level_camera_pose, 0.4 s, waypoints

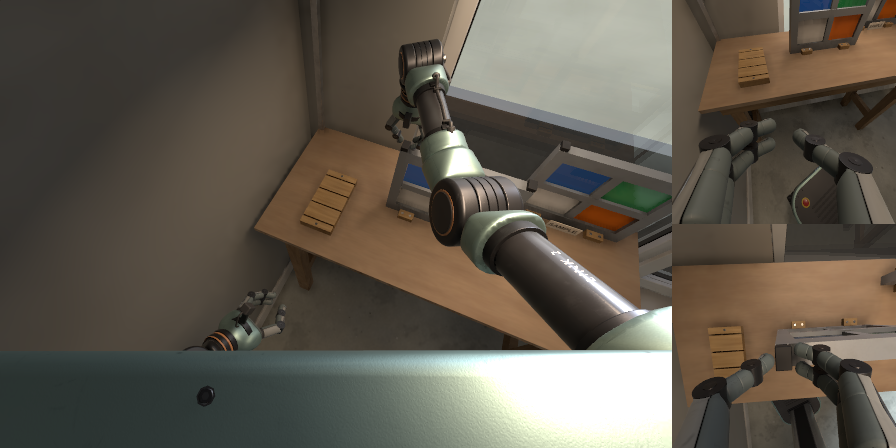R 184 581 569, 12 98 13, 91 -5 -41, 22, tips 0 -19 144, 12 19 146, -12 20 146. L -142 709 179, 45 62 64, 78 7 -62, 18, tips 0 18 145, 12 -17 146, -12 -17 146. Base. Head 0 61. Camera 1684, 0 87 48, 100 0 0
R546645392512598513591495459022t500500500i500500500m500500500 L464677295545562564578507438018t500500500i500500500m500500500 B500500500 E500500

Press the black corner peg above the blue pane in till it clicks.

R546644393518598511590488458016t500500501i500499500m500499500
